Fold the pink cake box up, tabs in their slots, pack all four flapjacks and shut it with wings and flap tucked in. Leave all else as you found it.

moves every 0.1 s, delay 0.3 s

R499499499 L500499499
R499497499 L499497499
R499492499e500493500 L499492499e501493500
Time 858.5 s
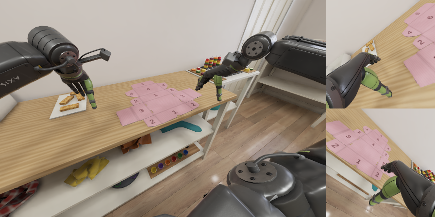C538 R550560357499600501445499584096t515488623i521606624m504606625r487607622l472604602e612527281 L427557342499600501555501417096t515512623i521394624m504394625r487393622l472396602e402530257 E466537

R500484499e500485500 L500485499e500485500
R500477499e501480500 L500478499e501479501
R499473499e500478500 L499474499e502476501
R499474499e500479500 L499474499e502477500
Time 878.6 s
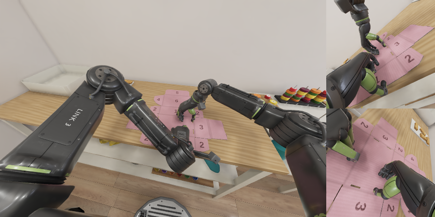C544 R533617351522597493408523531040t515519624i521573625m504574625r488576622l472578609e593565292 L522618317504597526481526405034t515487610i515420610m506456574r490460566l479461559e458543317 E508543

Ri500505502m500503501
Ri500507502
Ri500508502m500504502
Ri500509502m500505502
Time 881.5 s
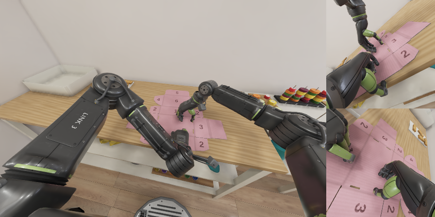C544 R533617352520598495407521531042t515519624i521575625m504576625r488576622l472578609e593566292 L522621317505597525481526405035t515488609i515420610m506456574r490460566l479461559e458547318 E508543

Lt500499500
hold
Rm500501501 Lt500498500
R501513499 L499502504
R501515499i500518500 L499502505t500498500
L499501506t500498500
hold
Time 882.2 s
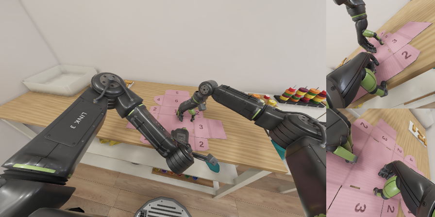C544 R533617352520598495407521531042t515519624i521575626m504576626r488576622l472578609e594566293 L522621318505597525481525405035t515488610i515420610m506456574r490460566l479461559e457547319 E508543

R501515499m500501500 L500499506t499497499
L500498506e502496499
L500495506t499496499
Ri500519500 L500492506
L499488507
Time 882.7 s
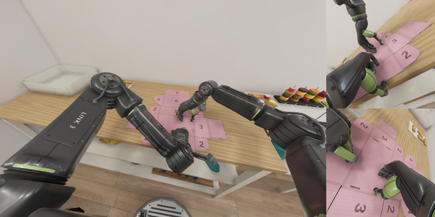C544 R533617352520598495407520531041t515519624i521574625m504576626r488576622l472578609e594566293 L522621318504597525481525405035t516488610i515420610m506456574r490460566l479461559e458546319 E508543

Ri500519500m500500501 L500483508t499495498
L500479510
Ri501520501 L501478513t500494497e493483498
L501480514t500498499
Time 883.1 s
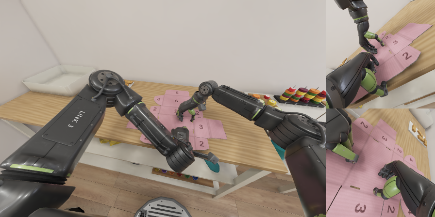C544 R533618352520598495407520531042t515519624i521575625m504576625r488576622l472578609e594566293 L522617318504597525481525405036t516489610i515420610m506456574r490460566l479461559e456543319 E508543

L501481515t500502501
L497485507
Ri500521500 L490489492500499500500t500502501
Rm500501500 L478498482500497500500
